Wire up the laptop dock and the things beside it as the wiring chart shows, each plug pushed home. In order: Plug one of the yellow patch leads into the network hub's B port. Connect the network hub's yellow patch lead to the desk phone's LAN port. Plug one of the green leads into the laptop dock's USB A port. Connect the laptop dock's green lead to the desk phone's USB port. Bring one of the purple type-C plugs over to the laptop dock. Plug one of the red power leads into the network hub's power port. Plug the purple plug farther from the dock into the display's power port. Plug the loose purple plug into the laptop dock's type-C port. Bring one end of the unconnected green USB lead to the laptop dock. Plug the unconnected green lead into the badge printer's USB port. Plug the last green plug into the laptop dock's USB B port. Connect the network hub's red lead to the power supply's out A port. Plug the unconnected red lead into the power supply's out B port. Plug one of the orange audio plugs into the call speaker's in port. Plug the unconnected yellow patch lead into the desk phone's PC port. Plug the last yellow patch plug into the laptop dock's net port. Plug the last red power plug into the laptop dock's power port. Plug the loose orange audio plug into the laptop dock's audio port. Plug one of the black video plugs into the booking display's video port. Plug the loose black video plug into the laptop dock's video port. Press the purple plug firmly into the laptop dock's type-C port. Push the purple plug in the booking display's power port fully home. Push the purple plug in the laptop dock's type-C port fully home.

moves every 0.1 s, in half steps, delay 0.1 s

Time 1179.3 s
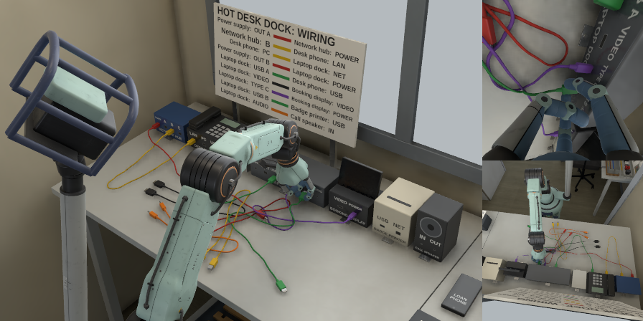C535 R524782599519597513584477549024t500528602i513504647m488514649e470698518

R504498502
hold
R502500503
R500500504
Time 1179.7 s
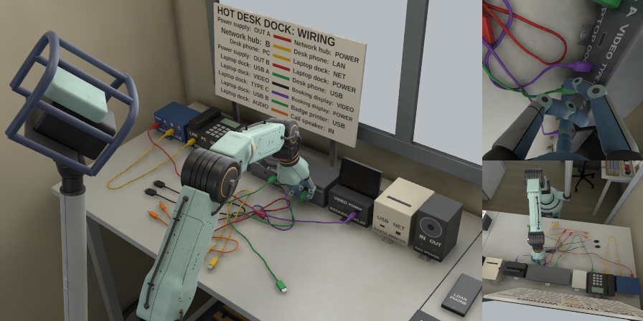C535 R524782599519597513584477549024t500528602i513503647m488514649e470698518

R501500506
hold
hold
hold
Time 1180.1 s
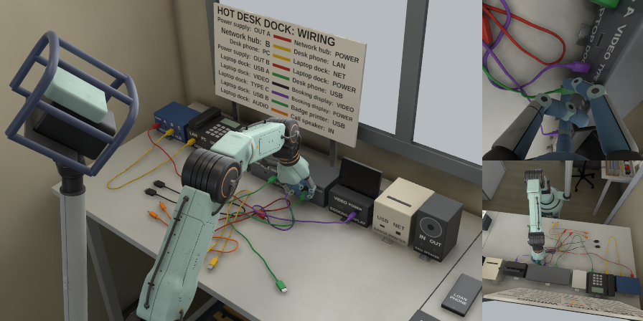C535 R524782599519597513584477549023t500528602i512502647m487514649e470699519

hold
hold
R499502503502502499500
R499502503502506499500
R498500501502506499500
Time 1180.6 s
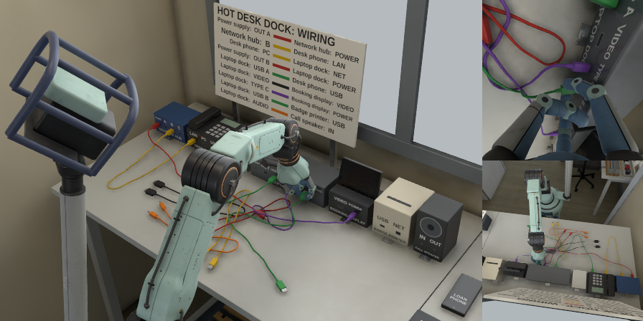C535 R524782599519597513584477549023t500528602i512502647m487514649e470699519

R498500501503508498500
R498502504503510498500
R498502504502512499500
R498500504501514497500
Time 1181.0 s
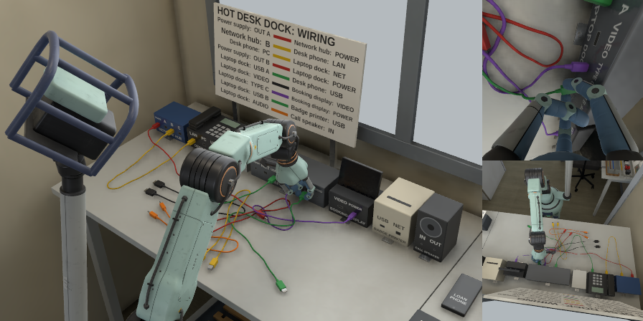C535 R524782599521597514587475543023t500528602i512502647m487514649e469698518

R496500505501514497500
R496502505502514499500
R496502505503514498500
hold
